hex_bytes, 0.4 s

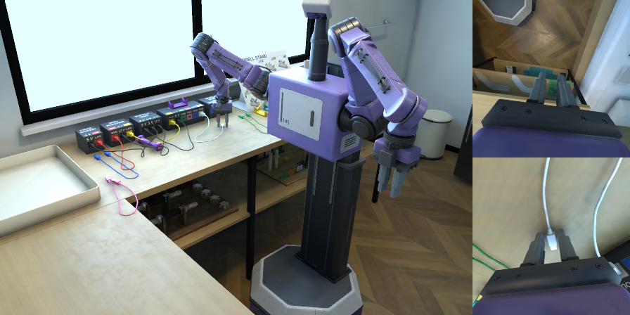R -66 783 1940, 0 100 5, -100 0 -2, 30. L 379 525 878, 0 100 0, 63 0 -77, 24. Base. Camera 801, 0 45 89, 100 0 0

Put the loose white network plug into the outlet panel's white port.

801803805800800800FFF800800800800800800BF5800800800
